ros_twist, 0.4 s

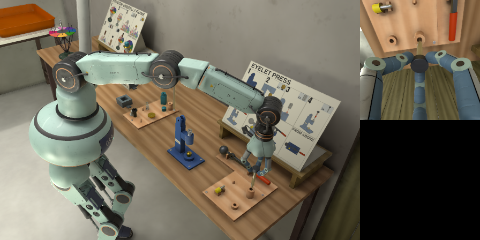R 672 -116 879, -1 1 -100, 98 18 -1, 23, tips 0 -20 146, 16 9 147, -17 9 146. Camera 536 -975 1689, -13 80 -59, 98 17 1

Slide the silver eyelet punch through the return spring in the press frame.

twist: {linear: {x: -0.089, y: 0.057, z: 0.045}, angular: {x: 0.00, y: 0.12, z: -0.05}}
gripper: {position: 0.008}
thumb: {thumb_x: 0.000, thumb_y: 0.000, thumb_z: 0.000}
index: {index_x: 0.000, index_y: 0.000, index_z: 0.000}
middle: {middle_x: 0.000, middle_y: 0.000, middle_z: 0.000}
